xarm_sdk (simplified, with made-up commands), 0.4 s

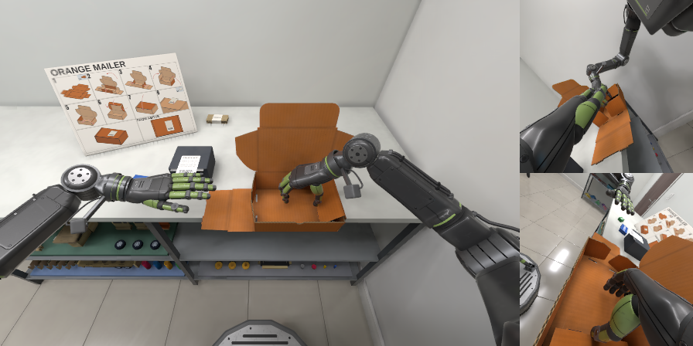R 453 -113 843, -1 0 -100, 21 98 0, 68, tips 13 1 124, 21 83 126, 4 84 125, -13 85 122, -27 87 109. L 397 189 879, 4 -54 -84, -5 84 -54, 30, tips 57 -104 74, 27 -143 97, 5 -153 102, -18 -145 98, -40 -123 85. Base. Head 0 47. Camera 102 1 1336, 68 0 -73, 0 -100 0
right.set_servo_cartesian([453.5, -113.3, 843.5, 179.9, -0.6, 167.6])
right.set_gripper_position(600)
right.move_thumb(12.9, 1.1, 124.1)
right.move_index(20.8, 83.4, 125.5)
right.move_middle(4.1, 84.3, 125.1)
right.move_ring(-12.8, 84.9, 121.7)
right.move_little(-27.3, 86.6, 109.3)
left.set_servo_cartesian([397.3, 189.0, 878.7, -147.0, 0.6, -176.4])
left.set_gripper_position(263)
left.move_thumb(56.6, -103.6, 74.1)
left.move_index(27.1, -143.2, 96.9)
left.move_middle(4.7, -153.4, 102.0)
left.move_ring(-17.9, -144.8, 97.8)
left.move_little(-39.8, -123.1, 85.3)
base.move(0.0, 0.0, 0.0)
head.move(0.0, 46.9)

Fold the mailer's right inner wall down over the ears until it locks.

right.set_servo_cartesian([453.4, -113.6, 843.6, 179.9, -0.5, 167.7])
right.set_gripper_position(554)
right.move_thumb(14.6, 6.6, 124.1)
right.move_index(21.2, 83.4, 125.6)
right.move_ring(-12.7, 85.1, 121.6)
right.move_little(-27.1, 86.2, 109.3)
left.set_servo_cartesian([426.4, 143.3, 861.1, -148.5, -2.4, -169.1])
left.set_gripper_position(261)
left.move_thumb(56.1, -103.6, 74.1)
left.move_index(27.0, -143.6, 96.6)
left.move_middle(4.8, -153.8, 102.0)
left.move_ring(-17.3, -144.3, 97.3)
left.move_little(-39.9, -123.1, 85.4)
base.move(0.0, 0.1, 0.0)
